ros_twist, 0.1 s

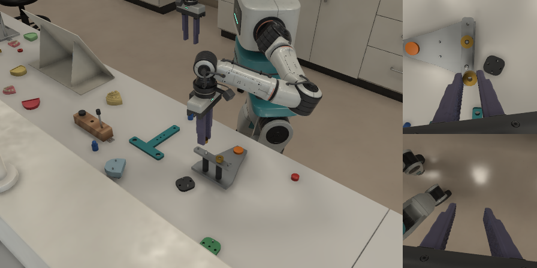R 321 -179 169, 0 0 -100, 72 -70 0, 49. L 303 523 166, 0 0 -100, 54 84 0, 25. Base. Camera 372 1502 966, -5 -78 -62, -100 5 1

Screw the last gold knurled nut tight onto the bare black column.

right_twist: {linear: {x: 0.000, y: 0.000, z: 0.000}, angular: {x: 0.00, y: 0.00, z: 0.00}}
right_gripper: {position: 0.049}
left_twist: {linear: {x: -0.018, y: 0.000, z: -0.107}, angular: {x: -0.07, y: -0.01, z: 0.39}}
left_gripper: {position: 0.000}
cmd_vel: {linear: {x: 0.000, y: 0.000}, angular: {z: 0.00}}
